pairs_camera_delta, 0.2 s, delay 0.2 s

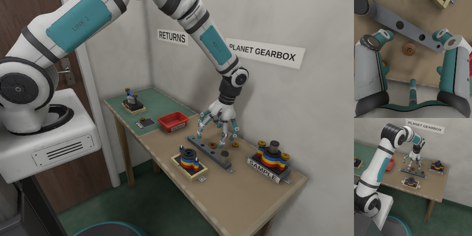R 154 62 790, -18 83 52, -15 -55 82, 130, tips 0 -73 147, 70 -22 147, 43 59 147, -43 59 147, -69 -22 147. Base. Camera 511, -2 -86 -50

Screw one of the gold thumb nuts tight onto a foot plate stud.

position x=+12 y=+1 z=-2 rotation rx=-0.4 ry=+0.2 rz=-1.5 grip=-27 thumb thumb_x=+0 thumb_y=+10 thumb_z=+0 index index_x=-17 index_y=+6 index_z=+0 middle middle_x=-10 middle_y=-14 middle_z=+0 ring ring_x=+10 ring_y=-14 ring_z=+0 little little_x=+17 little_y=+5 little_z=+0 | base forward=+0 left=+0 turn_left=+0.0
